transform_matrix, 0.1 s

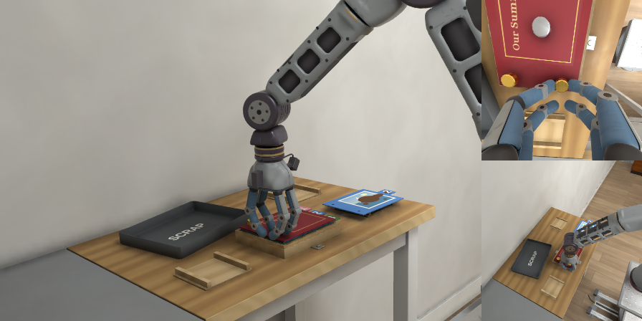R 750 176 57, 0 0 -100, -99 -12 0, 17, tips 19 -16 147, 18 17 146, -18 12 145, -18 -13 145. Base. Camera -68 998 492, 72 -65 -24, -68 -73 -6
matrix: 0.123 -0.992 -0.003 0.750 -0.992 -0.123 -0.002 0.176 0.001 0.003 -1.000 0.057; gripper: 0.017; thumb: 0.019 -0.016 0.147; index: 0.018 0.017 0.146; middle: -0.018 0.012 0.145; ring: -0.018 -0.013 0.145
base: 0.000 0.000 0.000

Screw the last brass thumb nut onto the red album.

matrix: -0.291 -0.957 -0.003 0.757 -0.957 0.291 -0.001 0.176 0.001 0.003 -1.000 0.057; gripper: 0.000; thumb: 0.019 0.008 0.135; index: 0.018 -0.014 0.129; middle: -0.018 -0.015 0.130; ring: -0.018 0.014 0.130
